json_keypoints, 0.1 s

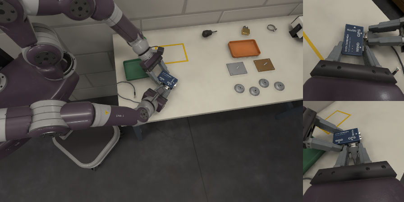R 405 414 24, -1 87 -50, 100 1 -1, 32. L 355 468 20, 71 -2 -71, -3 -100 0, 62. Camera 536 111 709, -20 30 -93, 81 59 2
{"right": {"points": [406.8, 309.3, 83.4, 379.5, 413.3, 24.0, 431.3, 413.8, 23.7]}, "left": {"points": [269.5, 470.0, 105.0, 353.4, 426.7, 20.3, 355.6, 508.9, 20.3]}}

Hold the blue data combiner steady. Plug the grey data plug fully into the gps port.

{"right": {"points": [406.4, 313.6, 84.0, 394.3, 417.7, 24.6, 415.4, 417.9, 24.4]}, "left": {"points": [269.8, 469.9, 105.0, 353.6, 431.7, 20.0, 355.5, 503.9, 20.2]}}
